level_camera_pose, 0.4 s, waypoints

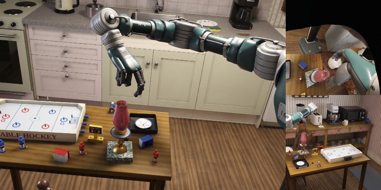R -13 477 861, -1 100 1, 75 1 -66, 68, tips 15 5 124, 24 88 125, 7 88 125, -10 41 63, -22 40 57. Camera 770, 4 50 86, 100 -7 0
R497619465499600501575501434068t500500500i500500500m500500500r500500500l500500500

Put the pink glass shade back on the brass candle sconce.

R504614465499600500575501434068r500500503l500500502
